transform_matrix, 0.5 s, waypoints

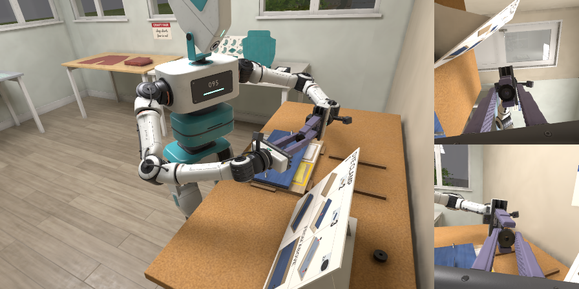R 529 72 224, 0 100 0, 100 0 -9, 32. L 529 85 224, 23 -97 -2, 8 0 100, 42. Base. Camera 1007 -598 679, -71 49 -50, 60 80 -6
right matrix: 0.088 0.996 -0.004 0.529 0.003 0.004 1.000 0.072 0.996 -0.088 -0.002 0.224; gripper: 0.032
left matrix: 0.970 0.078 0.230 0.529 0.231 -0.004 -0.973 0.085 -0.075 0.997 -0.022 0.224; gripper: 0.042
base: 0.000 0.000 0.000

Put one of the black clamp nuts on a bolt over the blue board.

right matrix: 0.079 0.997 -0.012 0.527 0.019 0.011 1.000 0.059 0.997 -0.079 -0.018 0.223; gripper: 0.000
left matrix: 0.970 0.077 0.229 0.528 0.231 -0.008 -0.973 0.104 -0.073 0.997 -0.026 0.224; gripper: 0.052
